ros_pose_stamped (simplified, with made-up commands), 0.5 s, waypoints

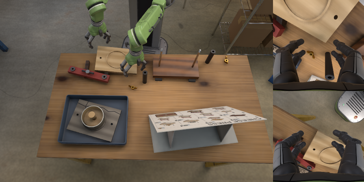R 459 -195 914, 3 -15 -99, -64 76 -13, 79, tips 19 -48 146, 18 48 147, -18 48 147, -18 -48 147. L 591 36 890, 7 -10 -99, -64 75 -13, 79, tips 18 48 147, 18 -48 147, -18 -48 147, -18 48 147. Base. Camera 1124 177 1790, -41 -10 -91, -19 98 -2
right_pose: {position: {x: 0.4589, y: -0.1952, z: 0.9136}, orientation: {x: 0.338, y: -0.938, z: 0.076, w: 0.012}}
right_gripper: {position: 0.0795}
right_thumb: {thumb_x: 0.0186, thumb_y: -0.0478, thumb_z: 0.1464}
right_index: {index_x: 0.0184, index_y: 0.0476, index_z: 0.1467}
right_middle: {middle_x: -0.0184, middle_y: 0.0477, middle_z: 0.1467}
right_ring: {ring_x: -0.0184, ring_y: -0.0477, ring_z: 0.1466}
left_pose: {position: {x: 0.5911, y: 0.0361, z: 0.8901}, orientation: {x: -0.345, y: 0.936, z: -0.060, w: 0.017}}
left_gripper: {position: 0.0793}
left_thumb: {thumb_x: 0.0185, thumb_y: 0.0478, thumb_z: 0.1468}
left_index: {index_x: 0.0184, index_y: -0.0475, index_z: 0.1467}
left_middle: {middle_x: -0.0184, middle_y: -0.0477, middle_z: 0.1469}
left_ring: {ring_x: -0.0184, ring_y: 0.0475, ring_z: 0.1467}
base: {forward: 0.0000, left: 0.0000, turn_left: 0.000}

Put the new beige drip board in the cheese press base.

right_pose: {position: {x: 0.4494, y: -0.1900, z: 0.9112}, orientation: {x: 0.335, y: -0.939, z: 0.075, w: 0.013}}
right_gripper: {position: 0.0799}
right_thumb: {thumb_x: 0.0186, thumb_y: -0.0484, thumb_z: 0.1466}
right_index: {index_x: 0.0184, index_y: 0.0480, index_z: 0.1467}
right_middle: {middle_x: -0.0184, middle_y: 0.0474, middle_z: 0.1464}
right_ring: {ring_x: -0.0184, ring_y: -0.0478, ring_z: 0.1461}
left_pose: {position: {x: 0.5909, y: 0.0354, z: 0.8822}, orientation: {x: -0.345, y: 0.936, z: -0.063, w: 0.019}}
left_gripper: {position: 0.0797}
left_thumb: {thumb_x: 0.0185, thumb_y: 0.0481, thumb_z: 0.1471}
left_index: {index_x: 0.0184, index_y: -0.0478, index_z: 0.1467}
left_middle: {middle_x: -0.0184, middle_y: -0.0476, middle_z: 0.1470}
left_ring: {ring_x: -0.0184, ring_y: 0.0477, ring_z: 0.1468}
